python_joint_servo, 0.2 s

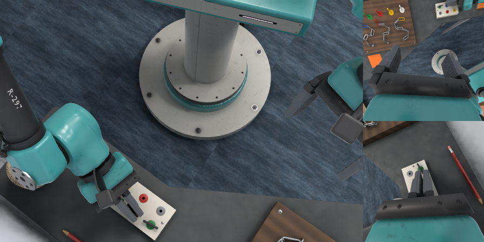R joints -3 50 102 100 25 27, 644 -23 52, 48 67 -57, 82 -57 2, 4. L joints -13 4 127 -15 25 159, 501 228 311, 45 -29 -84, -65 -76 -8, 94. Camera 685 82 854, -28 -7 -96, -26 97 0
right.servo_j([-0.049, 0.868, 1.775, 1.753, 0.431, 0.479])
right.gripper.move(0.004)
left.servo_j([-0.222, 0.064, 2.211, -0.270, 0.429, 2.772])
left.gripper.move(0.094)

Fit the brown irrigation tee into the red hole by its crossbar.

right.servo_j([-0.058, 0.848, 1.810, 1.793, 0.429, 0.444])
right.gripper.move(0.000)
